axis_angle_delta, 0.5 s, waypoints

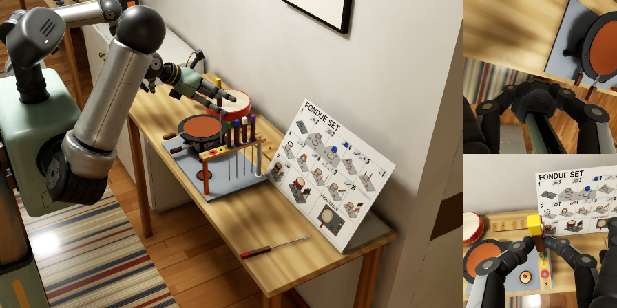R 543 -1 375, 82 -3 -58, -3 -100 1, 9, tips 0 -16 145, 23 88 140, 0 11 147, -23 87 140. L 488 425 201, 24 -24 -94, 25 -92 30, 21, tips 0 20 145, 23 -103 129, 0 -19 147, -23 -102 129. Base. Camera -68 -1207 1135, 39 71 -59, 87 -49 -1

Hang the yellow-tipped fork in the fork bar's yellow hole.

right position: 0.1 -0.3 -1.3; rotation: 1.00 0.02 0.01 1.4; gripper: 0.0; thumb: 0.0 0.5 -0.1; middle: 0.0 -0.6 -0.2; ring: 0.0 -0.1 0.1
left position: 0.0 0.0 0.0; gripper: 2.1; thumb: 0.0 0.0 0.0; index: 0.0 0.0 0.0; middle: 0.0 0.1 0.0; ring: 0.0 0.0 0.0
base: 0.0 0.0 0.0
